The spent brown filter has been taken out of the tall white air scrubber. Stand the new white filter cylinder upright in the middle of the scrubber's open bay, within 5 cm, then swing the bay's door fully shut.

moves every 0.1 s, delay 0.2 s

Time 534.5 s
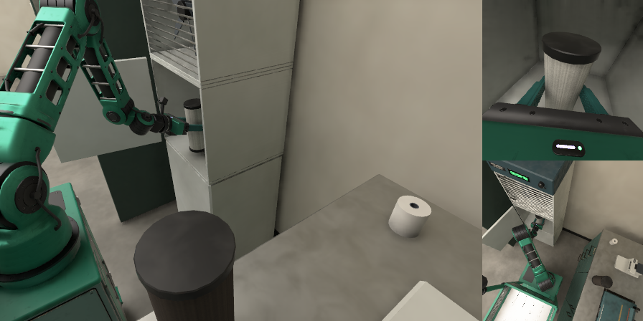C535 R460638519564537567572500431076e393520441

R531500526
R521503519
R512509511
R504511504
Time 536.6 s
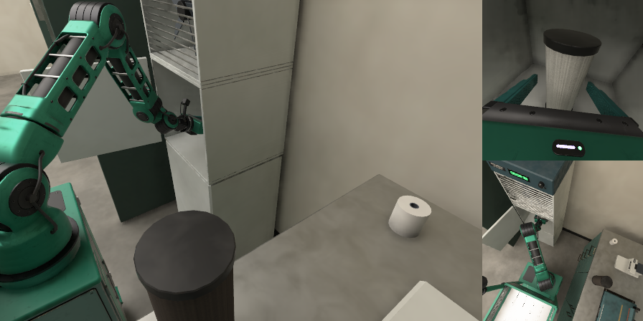C535 R474645530563538568573500432128e405528444

R457486464496497501460
R455478471494494501460
R452471480492493502460
R453466488492493502460
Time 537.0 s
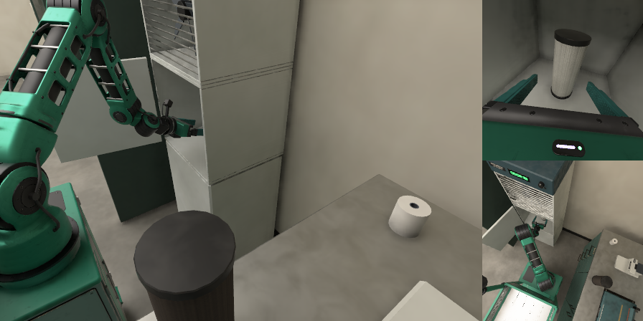C535 R459641516560541568575499434125e396520440

R453461493493493502460
R454460498493493502460
R455457500494493502460
R456458502494493502460
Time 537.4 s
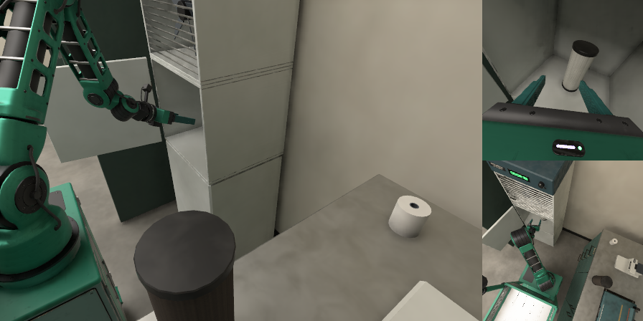C535 R440627511552549570582494443085e390502425

R456457502494493502460
R457458503494493502460
R457457504495493502460
R459458505495493502479
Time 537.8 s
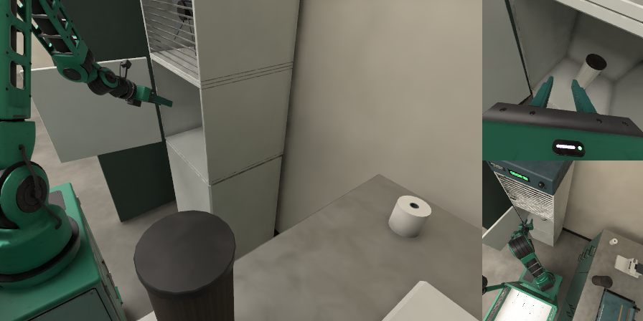C535 R422609512544557570587492452036e385488406

R457457504495493502500
R457458505494493502500
R455459506494493502500
R456460507494493502500
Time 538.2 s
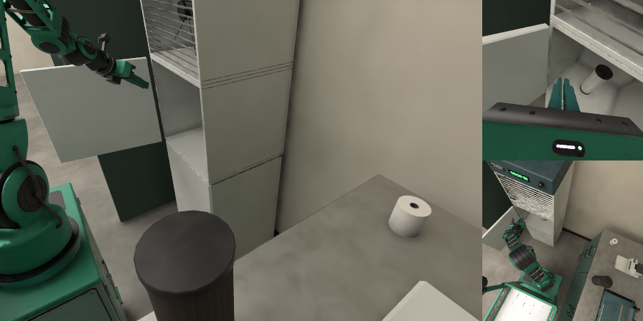C535 R402590514534563569592491463000e381479387

R454462508494493503500
R451464510494492503500
R450469512494491503500
R448476515494491503500
